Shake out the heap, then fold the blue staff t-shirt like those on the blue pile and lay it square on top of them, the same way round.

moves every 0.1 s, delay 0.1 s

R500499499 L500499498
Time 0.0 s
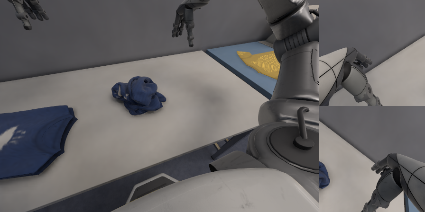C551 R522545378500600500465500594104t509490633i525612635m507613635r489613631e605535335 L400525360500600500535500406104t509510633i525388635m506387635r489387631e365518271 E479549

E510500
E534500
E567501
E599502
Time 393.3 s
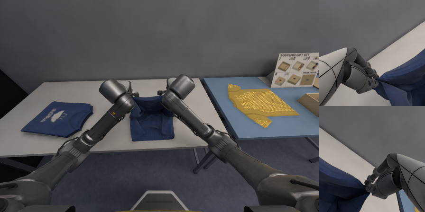C548 R514610373498596526494474596000t518544634i526556636m503548634r488550631e570625300 L455613373498596527506527404000t517459634i525445636m507446637r489449631e404625293 E500546

R502527472501500500500t504535481 L502524474t505461479
R502526473501500500500t504535481 L502525474501500500500t505461480
R502526473501500500500t504535481 L502525474t505461480
R502526472t504535481 L502524475501500500500t505461479
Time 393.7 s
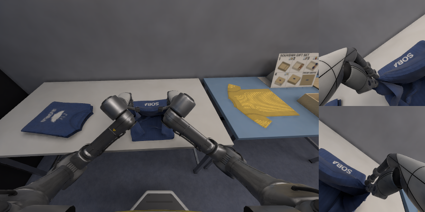C548 R514622362498596528494472596000t518544634i526556636m503548634r488550631e574634288 L455624362499596528506528404000t517459634i525445636m507446637r489449631e402633280 E500546

R502526472501500500500t504535481 L502524475501500500500t505461479e493511470
R503526473501500500500t504535481 L502524474501500500500t505461479
R502526473501500500500t504535481 L502525474501500500500t505461480
R502526473501500500500t504535481e513510468 L502524474502500500500t505461480
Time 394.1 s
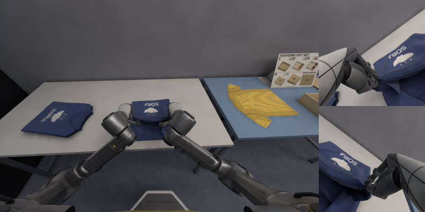C547 R515633351498595530495470595000t518544634i526556636m503548634r488550631e578640274 L456634352499595530506530405000t517459634i526445636m507446637r489449631e400638267 E500546

R502525474501500500500t504535481e513508470 L502523476t505461479
R502521477502500500500t504535481 L502519479502500501500t505461479
R502517480503500500500t504535481 L502517481503501501500t505461479
R501516481503500501500t504535481 L501515482503501500500t505461480
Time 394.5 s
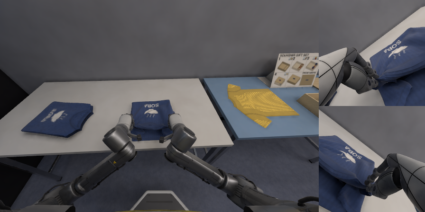C547 R515643341499595532495468594000t518544633i526556636m503548634r488550631e583644261 L457643343498594533506533406000t517459634i526445636m507446637r489449631e398642253 E500546

R501516481503500501500t504535481 L501515482503500500500t505461480
R502516481503500500500t504535481 L502514482503500500500t505461479e496501476
R502514484502500500500t504535481 L502512484502500500500t505461479e496500480
R501507491t504535481 L501507491t505461479e498499489
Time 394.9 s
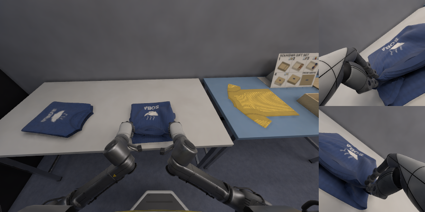C547 R516649334498593537495463593000t518544633i526556636m503548634r488550631e586646250 L457650336498593537505537407000t517459634i526445636m507446637r489449631e397643242 E500546

R500502497t504535481 Lt505461480e499500497
Rt504535481 L500500500500500500500t505461480
Rt504535481 Lt505461479
Rt504535481 Lt505461479
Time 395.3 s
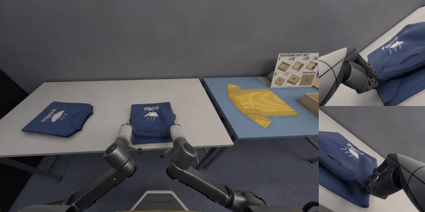C547 R516651333498593537495463593000t518544633i526556636m503548634r488550631e587646247 L457651335498593537505537407000t517459634i526445636m507446637r489449631e396642239 E500546

Rt504535481 Lt505461479
Rt504535481 Lt505461480
Rt504535481 Lt505461480
Rt504535481 Lt505461479
R500499499501500500500t504535481 Lt505461479
Rt504535481 Lt505461479
Rt504535481 Lt505461480
Rt504535481 Lt505461480
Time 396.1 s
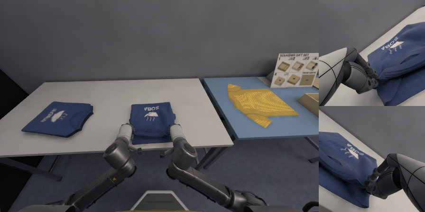C547 R516651333498593538495462593000t518545633i526556636m503548634r488550631e587646247 L457651335498593537505537407000t517459634i526445636m507446637r489449631e396642239 E500546

R501500498t504535481 L500499498t505461479
R502500494t504535481 L500500493t505461479
R502501489t504535481 L500501489t505461479
R502502487t504535481 L500501486501500500500t505461480
R502499490t504535481 L500498490t505461480
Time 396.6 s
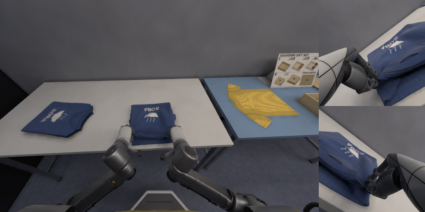C547 R516651330498593538495462593000t518545633i526556636m503548634r488550631e587646244 L457651332498593537505537407000t517459634i526445636m507446637r489449631e396642237 E500546

R501487506499500500500t504535481e500499514 L499488505499500500500t505461479
R499476522498500500500t504535481e493497534 L498478520497500500500t505461479
R498471530497500500500t504535481e488496542 L498473528497500500500t505461479
R498470530497500500500t504535481e486495542 L498472527497500500500t505461480
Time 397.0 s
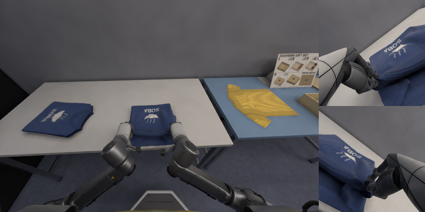C547 R516645335498593536495464593000t518545633i526556636m503548634r489550631e587646249 L456646336498593536505536407000t517459634i526445636m507446637r489449631e396643241 E500546

R498468528498500500500t504535481e485493543 L498470525497500500500t505461480
R499468527498500499500t504535481 L498470525498500500500t505461480
R499469528498500499500t504535481 L498471526498500500500t505461479
R499470529497500500500t504535481 L498472527497500500500t505461479
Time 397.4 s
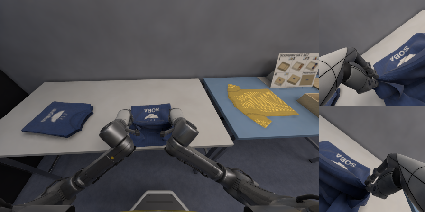C547 R516633347498595532495468595000t518545633i526556636m503548634r488550631e581643267 L456634347498595532505532405000t517459634i526445636m507446637r489449631e399641258 E500546

R498470529497500500500t504535481 L498472527497500500500t505461480e505486543
R498469528498500500500t504535481 L498471526498500500500t505461480e504484541
R499469528498500500500t504535481 L498471525498500500500t505461480e505483539
R499469528498500500500t504535481 L498471526498500500500t505461479e507482537
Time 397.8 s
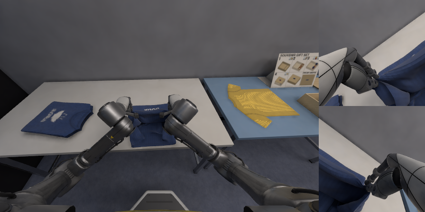C548 R515620359498596528494472596000t518545633i527556636m503548634r488550631e575636283 L455623358499596528505528404000t517459634i526445636m507446637r489449631e401635275 E500546

R499472529498500499500t504535481 L498474527498499500500t505461479e506482534
R499474529498500499500t504535481 L498476527498500500500t505461479
R498475529498500500500t504535481 L498477527498500500500t505461480
R498475529t504535481 L498477527498500500500t505461480
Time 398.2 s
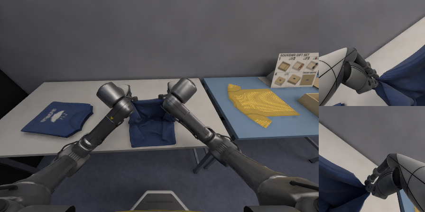C548 R515609372499597524494476597000t518545633i527556636m503548634r488550631e570627297 L454612370499597524505524403000t517459634i526445636m507446637r489449631e404628289 E500546

R499475529499500500500t504535481 L498477527498500500500t505461480
R499475528499500500500t504535481 L498477527t505461479
R499475528498500500500t504535481e495472525 L498477527499500500500t505461479
R499475529t504535481 L498477526498500500500t505461479
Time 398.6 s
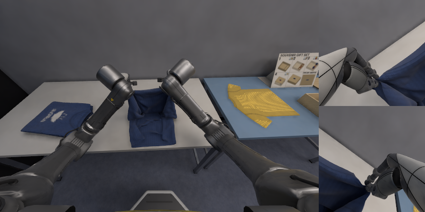C548 R514599384499598521494479598000t518545633i527556636m503548634r489550631e566617308 L453603382499598521505521402000t517459634i526445636m507446637r489449631e407619301 E500546

R500475529499500500500t504535481 L498477526498500499500t505461480
R500477526499500500500t504535481 L498479524499500499500t505461480
R500485515t504535481 L499486514t505461479
R500494504t504535481 Lt505461479
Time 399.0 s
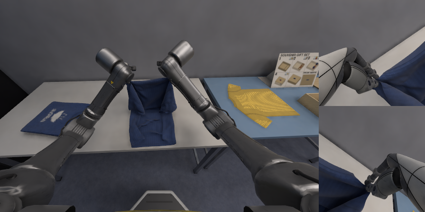C548 R513590396499598518494482598000t518545633i527556636m503548634r488550631e563605317 L452595392500599517505517402000t517459634i526445636m507446637r489449631e410610310 E500546

Rt504535481 Lt505461479
Rt504535481 Lt505461480
Rt504535481 L500499499t505461480
Rt504535481 Lt505461479
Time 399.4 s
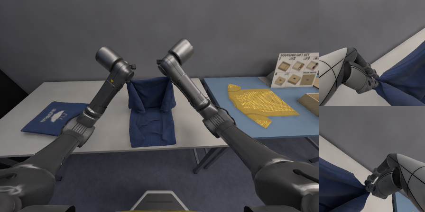C548 R513589396499598518494482598000t518545633i527556636m503548634r488550631e563604318 L452594392500598518505518402000t517459634i526445636m507446637r489449631e410609311 E500546

R501500500t504535481 L500500500t505461479
Rt504535481 Lt505461479
Rt504535481 L500499499t505461480
Rt504535481 Lt505461480
Rt504535481 L500499499t505461479
Rt504535481 Lt505461479
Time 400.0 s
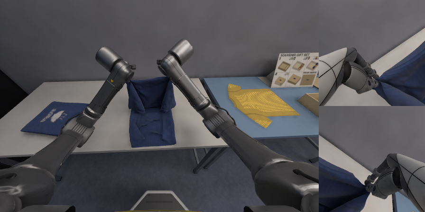C548 R513590396499598518494482598000t518545633i527556636m503548634r488550631e563604318 L452595393500598518505518402000t517459634i526445636m507446637r489449631e410609311 E500546

Rt504535481 Lt505461479
Rt504535481 Lt505461480 B505500500
Rt504535481 Lt505461480 B515501500
Rt504535481 Lt505461479 B526502500
R501503503499500500500t504535481 Lt505461479 B535502500
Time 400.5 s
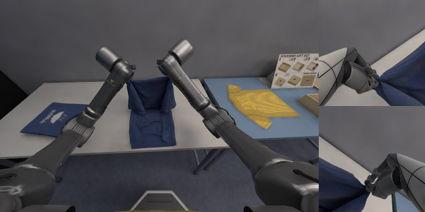C547 R513589397499598519494481598000t518545633i527556636m503548634r488550631e563604318 L452594394499598518506518402000t517459634i526445636m507446637r489449631e410609312 E500546

Rt504535481 Lt505461479 B541502500
R501499500t504535481 Lt505461480 B545503500
Rt504535481 Lt505461480 B546503500
Rt504535481 Lt505461479 B543503501
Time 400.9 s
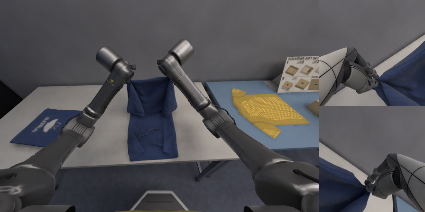C548 R513590397499598518494482598000t518545633i527556636m503548634r488550631e563604315 L452595393500598518505518402000t517459634i526445636m507446637r489449631e410609308 E500546

Rt504535481 Lt505461479 B538502501
Rt504535481 Lt505461479 B531502500
Rt504535481 Lt505461479 B521501500
Rt504535481 Lt505461479 B510501500
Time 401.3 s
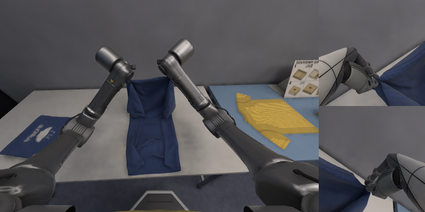C548 R513590396499598518494482598000t518545633i527556636m503548634r489550631e563604316 L452595392500598518505518402000t517459634i526445636m507446637r489449631e410609309 E500546

Rt504535481 Lt505461479
Rt504535481 Lt505461479
Rt504535481 Lt505461479
Rt504535481 Lt505461479
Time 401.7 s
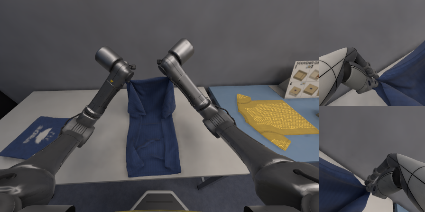C548 R513589396499598518494482598000t518545633i527556636m503548634r488550631e563604319 L452594393500598518506518402000t517459634i526445636m507446637r489449631e410609312 E500546

Rt504535481 Lt505461479
Rt504535481 Lt505461479
Rt504535481 Lt505461479
Rt504535481 Lt505461479
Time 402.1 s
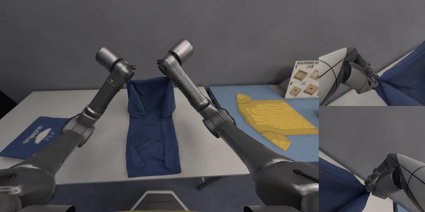C548 R513590396499598518494482598000t518545633i527556636m503548634r488550631e563604318 L452595393500598518505518402000t517459634i526445636m507446637r489449631e410609311 E500546

Rt504535481 Lt505461479
Rt504535481 Lt505461479
Rt504535481 Lt505461479
Rt504535481 Lt505461479
